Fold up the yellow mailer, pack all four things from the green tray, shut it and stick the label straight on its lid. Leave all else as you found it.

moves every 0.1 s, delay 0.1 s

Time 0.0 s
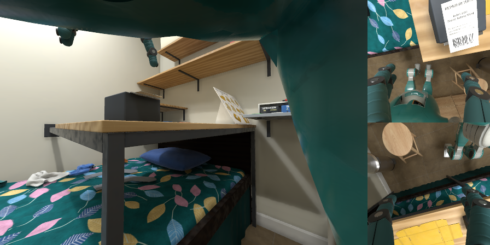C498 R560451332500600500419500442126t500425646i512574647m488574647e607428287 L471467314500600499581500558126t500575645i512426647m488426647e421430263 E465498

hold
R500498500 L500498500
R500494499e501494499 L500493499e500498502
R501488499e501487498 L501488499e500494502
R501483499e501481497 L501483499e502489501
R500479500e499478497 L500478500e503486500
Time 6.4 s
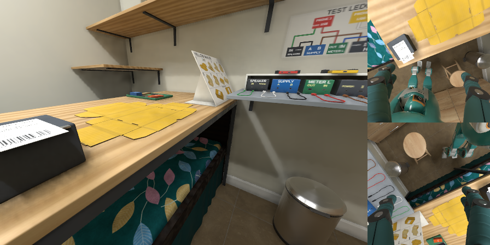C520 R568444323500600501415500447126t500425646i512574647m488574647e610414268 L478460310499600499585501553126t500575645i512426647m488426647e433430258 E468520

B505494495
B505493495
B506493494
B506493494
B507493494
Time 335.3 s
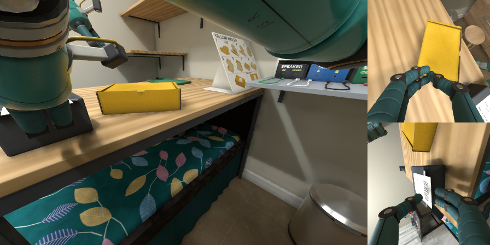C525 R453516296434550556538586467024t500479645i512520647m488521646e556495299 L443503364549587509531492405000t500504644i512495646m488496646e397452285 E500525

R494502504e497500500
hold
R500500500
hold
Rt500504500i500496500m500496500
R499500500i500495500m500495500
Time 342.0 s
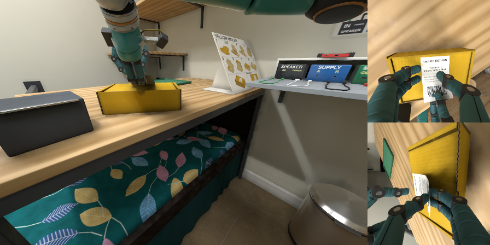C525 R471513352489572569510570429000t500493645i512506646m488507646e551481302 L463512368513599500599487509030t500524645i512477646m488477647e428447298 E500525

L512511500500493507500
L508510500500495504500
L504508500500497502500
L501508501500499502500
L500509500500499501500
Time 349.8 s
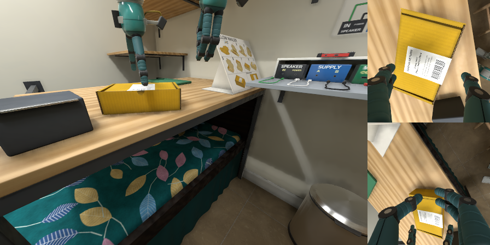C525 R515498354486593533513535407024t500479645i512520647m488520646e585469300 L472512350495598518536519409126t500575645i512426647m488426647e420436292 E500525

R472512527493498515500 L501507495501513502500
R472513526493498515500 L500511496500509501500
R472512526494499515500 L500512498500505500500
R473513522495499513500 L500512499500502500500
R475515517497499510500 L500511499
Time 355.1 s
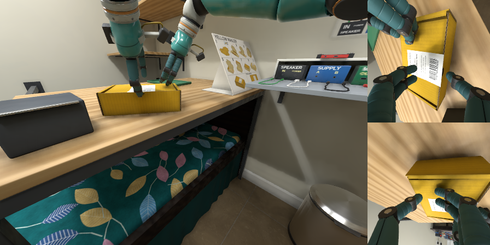C525 R488516371452586516507522403024t500479645i512520646m488520646e560480302 L472517344490581557514558420054t500542646i512471647m488471647e417432289 E500525

L501500495508500502500t500488500i500505500m500505500
L501500495507499501500t500488500
Ri500514504 L501500497505500501500t500498499i500503499m500503499
L501502497503500501500t500489497i500511497m500511497
Ri500514504 L500503498t500497500i500501500m500501500
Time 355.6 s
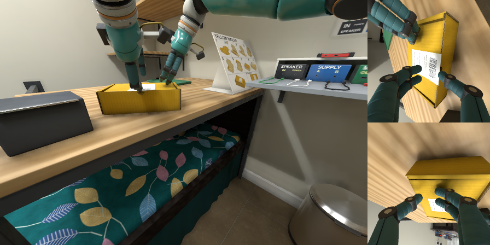C525 R488515371452586516507522403024t500479645i512520646m488520646e560480303 L473515342488571569513570430031t500527645i512479647m488479647e419431289 E500525

L500503498t500489497i500507498m500507498
L500503499t500500501i500495501m500495501
L500503499
L500503499t500503502
L500504499
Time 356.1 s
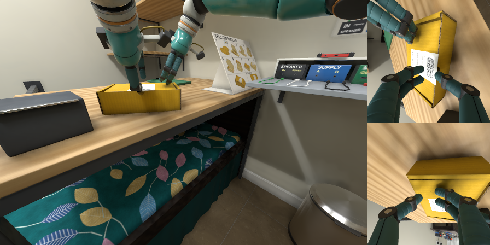C525 R488515371452586517507522403024t500479645i512520646m488520646e560480303 L473516340487571570513571431022t500521644i512481646m488482646e420431290 E500525

L501504499
L501503499
L500503500
L500504500
L500504499
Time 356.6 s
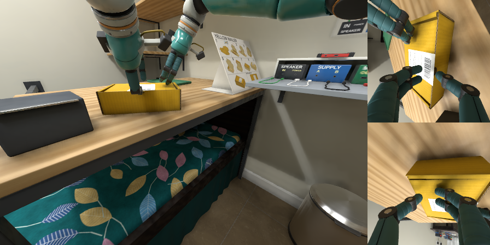C525 R488515371452586517507522403024t500479645i512520646m488520646e560480303 L473518340487571570513571431026t500522645i512479646m488479646e420432291 E500525

L500503499
L500503500
L500504500
L500504500
Ri500515503 L500504499
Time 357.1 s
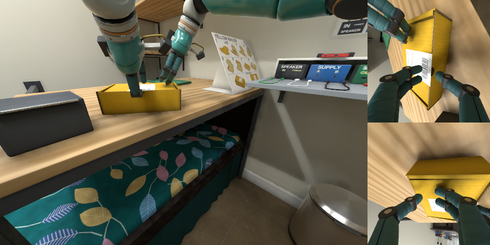C525 R488515371452586517507522403024t500479645i512520646m488520646e560480303 L473520339487571570513571431026t500522645i512479646m488479646e421433291 E500525

Ri500515504 L500504499
L500504500
hold
hold
hold
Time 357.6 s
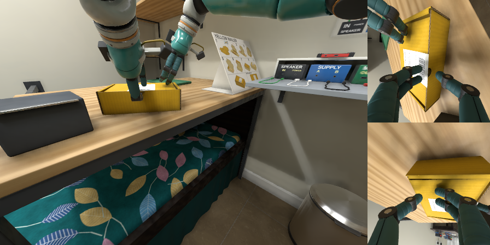C525 R488515371452586517507522403024t500479645i512520647m488520646e560480303 L473521339487571570513571431026t500522645i512479646m488479646e421435292 E500525

L500499504
L500498508
L499498508
L499497507
L499497505
L500496503
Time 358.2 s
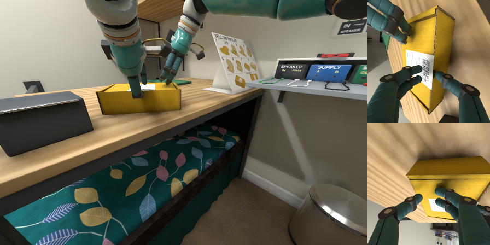C525 R488515371452586517507522403024t500479645i512520647m488520646e560480303 L473520342487571570513571431026t500522645i512479646m488479646e421434292 E500525

L500496501
L500495501
L500495501
L500495501
L500495501
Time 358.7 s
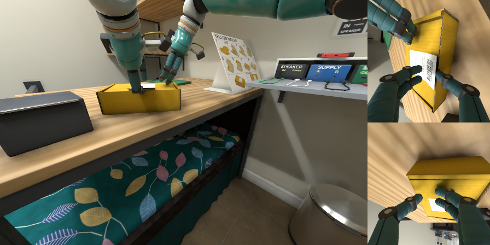C525 R488515371452586517507522403024t500479645i512520647m488520646e560480303 L473518343487571570513571431026t500522645i512479646m488479646e420433291 E500525

Ri500514503 L500495501
hold
hold
hold
L499499502
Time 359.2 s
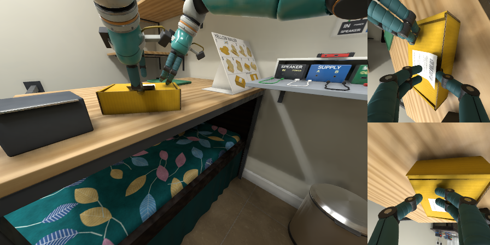C525 R488515371452586517507522403024t500479645i512520647m488520646e560480303 L473516343487571570513571431026t500522645i512479646m488479646e420432290 E500525

L499497503
L499496504
L499496504
L499497504
L500498505
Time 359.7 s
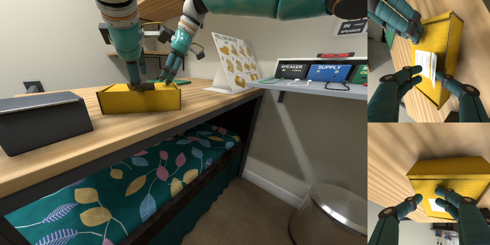C525 R488515371452586516507522403024t500479645i512520647m488520646e560480303 L473514344487571570513571431026t500522645i512479646m488479646e419431289 E500525

L500500505
L499502505
L499503505
L499503505e502498500
Le503498500
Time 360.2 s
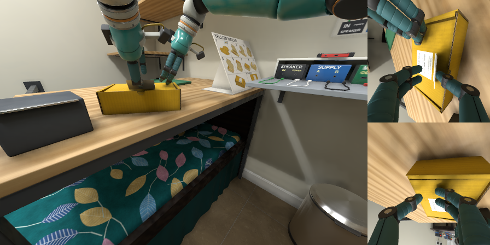C525 R488515371452586516507522403024t500479645i512520647m488520646e560480303 L472514347487571570513571431026t500522645i512479646m488479646e419432290 E500525

hold
hold
hold
L500501500499500500500t500495500i500504500m500504500
L500502500498500500500
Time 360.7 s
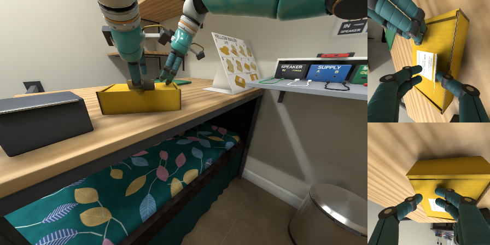C525 R488515371452586517507522403024t500479645i512520647m488520646e560480303 L472514347487571570513571430026t500522645i512479646m488479646e420431290 E500525

L500502500t500495500i500504500
L500503499498500499500t500495500i500504500m500504500
L500503499t500495500i500504500m500504500
L500503499498500500500t500495500i500504500m500504500
L500503499498500500500t500495500i500504500m500504500
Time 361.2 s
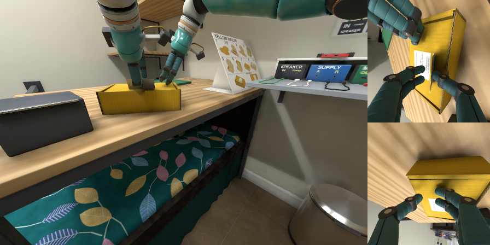C525 R488515371452586517507522403024t500479645i512520647m488520646e560480303 L472516346488573567513568428011t500514645i512485646m488485646e419431290 E500525

L500502499498500500500t500495500i500504500m500504500
Ri500514502 L500502499498500500500t500495500i500504500m500504500
L501502500498500499500t500495500i500504500m500504500
Li500504500m500504500
Ri500514503 Li500504500m500504500
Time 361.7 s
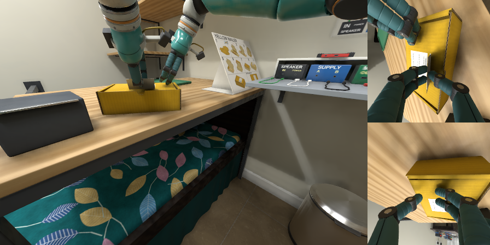C525 R488515371452586516507522403025t500479645i512520646m488520646e560480303 L473517346488575565514566426000t500507645i512491646m488491646e419431290 E500525

Lt500499500i500501500m500499500
Lt500494497i500503498m500503498
Ri500514504 Lt500488494i500507496m500507496
L499499501498500500500t500485492i500511495m500511495
L500497502497500500500
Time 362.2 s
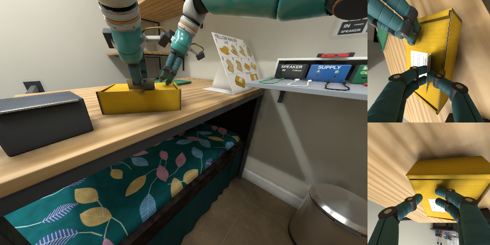C525 R488515371452586517507522403025t500479645i512520646m488520646e560480303 L473517345488576564514565425000t500505645i512492646m488492646e419432290 E500525

L500496503496500499500
L500497503496501499500
L500496503496501499500
Ri500513504 L500496503496500499500
L500496503496500499500
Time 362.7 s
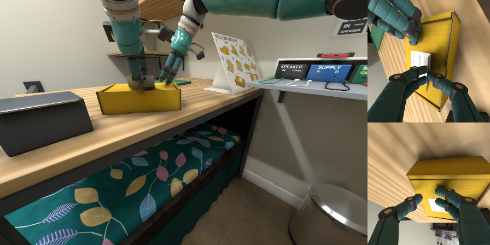C525 R488515371452586517507522403025t500479645i512520646m488520646e560480303 L472515346490581558514559421000t500505645i512492646m488492646e418430289 E500525

L500497503497500500500
L500499503498500500500
L500500502
Ri500514504
hold
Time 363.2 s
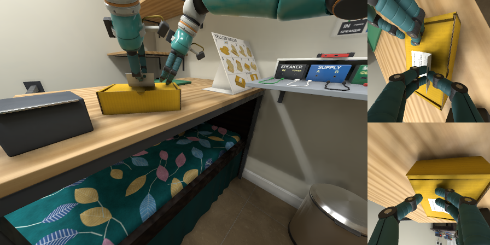C525 R488515371452586517507522403024t500479645i512520646m488520646e560480303 L472514347490583555515556418000t500505645i512492646m488492646e417430288 E500525

hold
L500498502
L500495503
L499493504
L499493504
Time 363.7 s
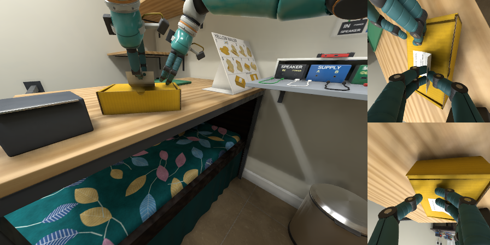C525 R488515371452586517507522403024t500479645i512520647m488520646e560480303 L472512348490583555515556418000t500505645i512492646m488492646e417429288 E500525

L499494504
L500494504501500500500
L500493503502500501500
L500492503503500501500
L500490503504500500500
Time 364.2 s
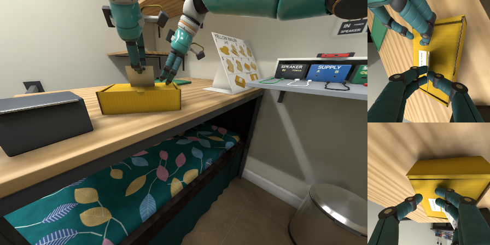C525 R488515371452586516507522403024t500479645i512520647m488520646e560480303 L472508350490582557514558420000t500505645i512492646m488492646e417428287 E500525

L499492503504500500500
L499492504504500501500
L499493503504500501500
L500496502503500501500
Ri500513503
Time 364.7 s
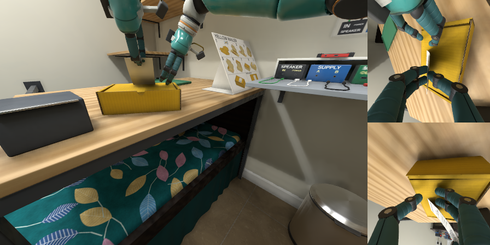C525 R488515371452586516507522403024t500479645i512520647m488520646e560480303 L472503351489577563514564424000t500505645i512492646m488492646e416426286 E500525

hold
hold
R500501497t500491500i500523501m500509500 L499497502502500500500
R501496495500499499500t500483500i500535499m500517500 L499494503504500500500e501495497
R503492496503493497500t500476500i500544495m500524500 L499495503506500501500
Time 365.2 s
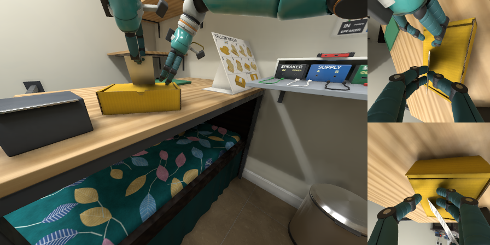C525 R488514370452586516507522403035t500475645i512529648m488524646e560480303 L471502352489575565513566426000t500505645i512492646m488492646e416426285 E500525

R504492497506486495500t500474500i500545491m500527500 L500498503508501502500
R504493499508483494500t500474500i500528495m500528500 L500502503509501502500
R505497500508483494500t500473500i500512501m500523501 L499505503509501501500
R506499500508483494500t500477499i500501504m500517500 L499507502507500501500
R506499500507483494500t500486499m500513499 L500508501504500501500
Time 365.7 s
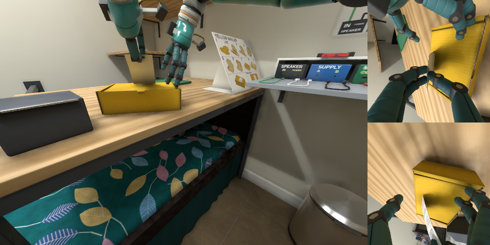C525 R490511369457589515535532412119t500434646i512577643m488563647e561476303 L471502354488564576511577437000t500505645i512492646m488492646e417426286 E500525

R507500501507483494500t500493499i500497503m500508499 L500509500
R506501502508484494500t500499500 L500509500
R507501503508484494500i500498502m500502500 L500508499499500500500
R507502503508483494500 L501507499
R507502504508483494500 L501508499499500500500
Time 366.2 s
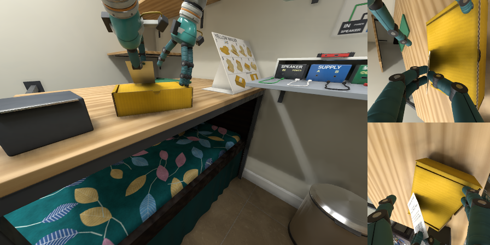C525 R494510369463592515564537433126t500425645i512574647m488574646e560474303 L471506354487563577510578438000t500505645i512492646m488492646e418429288 E500525

R506501505508483494500 L501508498498500500500
R504500505508483495500 L500508498
R502499505508483495500 L500507498499500499500
R501498505508483494500i500501499 L500507497499500499500
R500498504508483494500 L501506497499500500500
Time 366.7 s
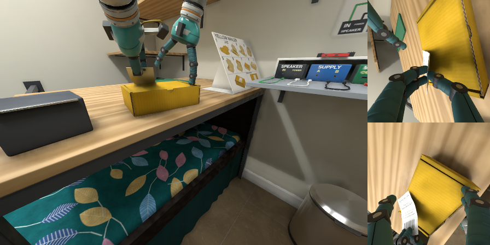C525 R496510372468593517585536463126t500425645i512573648m488574647e559471303 L471510352488565575511576436000t500505645i512492646m488492646e419431289 E500525

R499498504508483494500 L501507498499500500500
R498497505508483494500 L500507498498500500500
R496497505507483494500 L500506498
R495497505507485495500 L500506498
R495500502504491497500 L500506498
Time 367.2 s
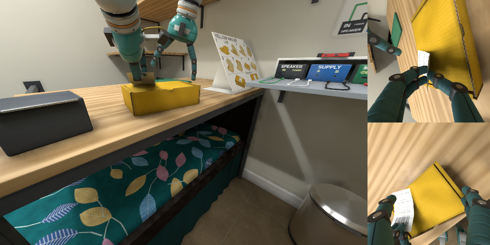C525 R495509374472594521596529498126t500425645i512574647m488574647e555468303 L472514351488566574511575435000t500505645i512492646m488492646e419432290 E500525

R495503499 L500505498499500500500
R494504498 L500503499
R493504498
R493504498
R494505497
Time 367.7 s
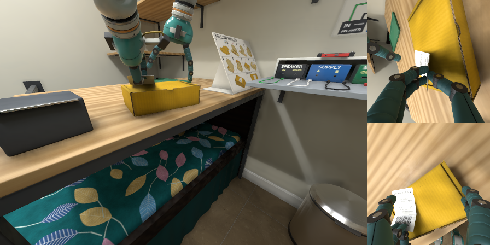C525 R492510374473594522596527503126t500425645i512574647m488574647e553468303 L472515350488567573511574434000t500505645i512492646m488492646e419433291 E500525

R494505497
R494505498
R495506498
R496508498
R496511498 L500501500t500488494i500511495
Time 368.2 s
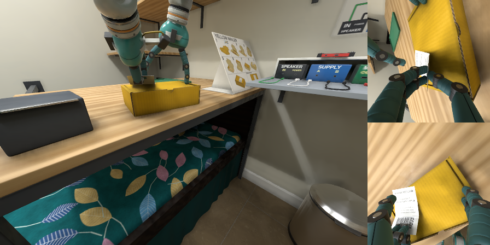C525 R489512373473594522596527504126t500425645i512574647m488575646e551470303 L472515350488567573511574434000t500505645i512492646m488492646e419433291 E500525

R496514497m500498501
R497518497
R498521497m500494502
R499524497m500492503
R499526497m500491504
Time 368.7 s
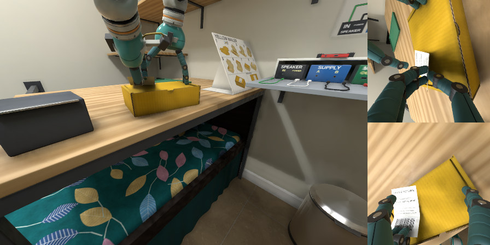C525 R487514372477594524597522506126t500425645i512574647m488580644e549470303 L472516350488567573511574434000t500505645i512492646m488493646e420434291 E500525

R500526498m500489505
Rm500487506
Rm500486507 L500499501
R502523498497504509500m500484507
Rm500483507
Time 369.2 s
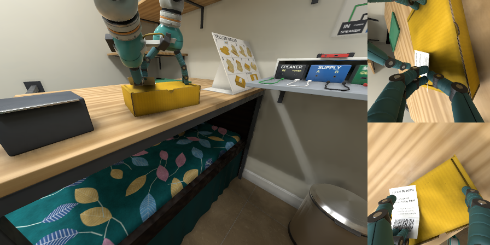C525 R487515372480595524598519508126t500425645i512574647m488580644e546469302 L472516350488567573511574434000t500505645i512492646m488493646e420434291 E500525

Rm500482507
R501523499m500481507 L500498501
R500518499m500481507 L500495502
R500513499m500480507 L500492504499500499500e499493496
R499507499m500480507 L500489505498500499500e498489494
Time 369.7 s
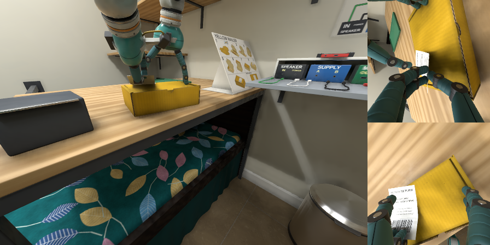C525 R487514372480595524598519507126t500425645i512574647m488578645e547469302 L472514351488567573511574434000t500505645i512492646m488493646e419433291 E500525

R498503498m500480506 L500487505
R498503499m500480506 L499488504498500500500
Rm500481505 L499488503497500500500
L499488503497500499500
R496504500 L499488503497500499500
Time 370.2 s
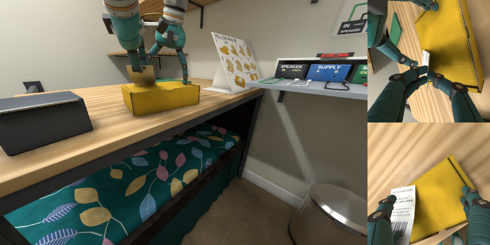C525 R488513372476594523597523504126t500425645i512574647m488572647e549469303 L471508352488570570511571431000t500505645i512493646m488493646e418429288 E500525

R496494500m500485504 L499487502
R498484501500499504500 L500487501
R507481507503496503500m500504499 L501486501
R514488513505492502500m500513496 L503486501500498501500
R518498518506489502500m500514496 L511493503502492501500
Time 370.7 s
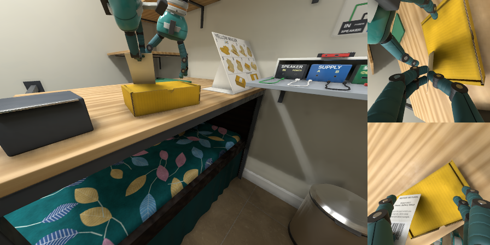C525 R489507373472593524596526509125t500425645i512574647m488562650e551467303 L471500353488572569512570430000t500505645i512493646m488493646e417425285 E500525

R519505520507488502500m500510497 L519500506504487502500
R521508520508487501500 L522504508505484502500
R521508520509487501500 L523505508506483502500e550506514
R520508520508488502500 L523506507506483502500e552508511
R519507519507489501500 L522506506505485502500e547512509
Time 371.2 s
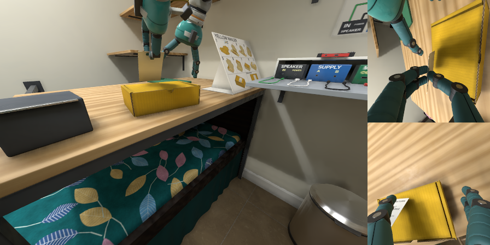C525 R498508383464589529591526533126t500425645i512574647m488574647e557469303 L480499356470566569525575439000t500505645i512493646m488493646e436426291 E500525

R512505511505493500500 L514504503503491501500
hold
hold
R499500500500500500500 L499501500
hold
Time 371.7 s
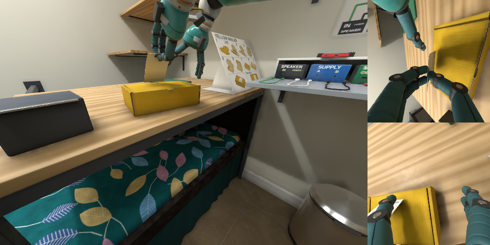C525 R503510388460586531586524544126t500425645i512574647m488574647e559470303 L486501358459562567533579448000t500505645i512493646m488493646e449429293 E500525

hold
hold
hold
R499501499
L500500499
hold
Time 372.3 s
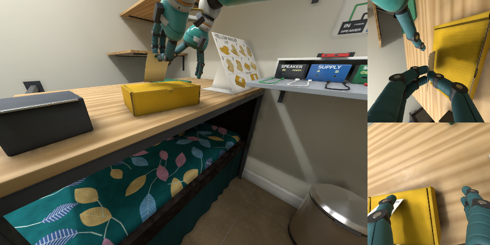C525 R503510388460586531586524544126t500425645i512574647m488574647e559470303 L486501358459562567532579447000t500505645i512493646m488493646e449429293 E500525

R500500499
hold
hold
L499502504502500502500
L498504507504500503500
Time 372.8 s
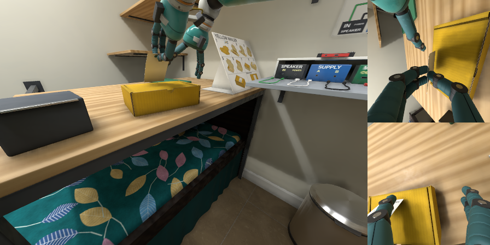C525 R503510388460586531586524544126t500425645i512574647m488574647e559471303 L486501358459562567532579447000t500505645i512493646m488493646e448429293 E500525

L500507505
L501509501500500500500
L501510498499500499500
L502509496498500498500
R495503496 L504509495498500498500
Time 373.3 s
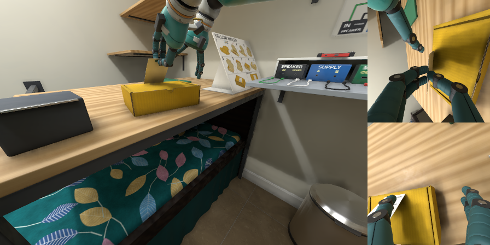C525 R503510388460586531586524544126t500425645i512574647m488574647e559471303 L486504359458559569531581450000t500505645i512493646m488493646e450431294 E500525

R491507492 L503509495498500499500
R490509491 L503510495498500499500
R490508491 L503510496498500499500
R490508491 L502509497498500499500
R490508491 L502509497498500499500
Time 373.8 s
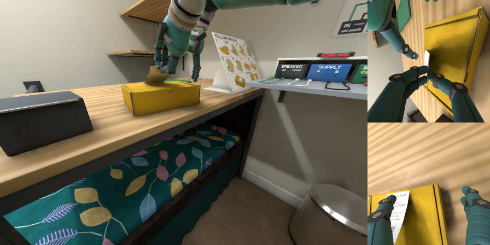C525 R499513384460586531586524544126t500425645i512574647m488574647e561474303 L488509357459563567533578447000t500505645i512493646m488493646e451434295 E500525

R492509493e501511499 L502509497498500499500
R495511495e501511499 L501508498498500499500
R496512496 L501508499498500499500
R497510497 L501507499498500498500
R499507498 L501505499
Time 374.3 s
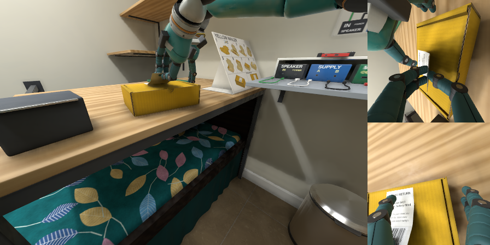C525 R495518381460586531586524544126t500425645i512574647m488574647e562478303 L488514355461566564534575444000t500505645i512493646m488493646e451436296 E500525

hold
hold
R500500500
hold
hold
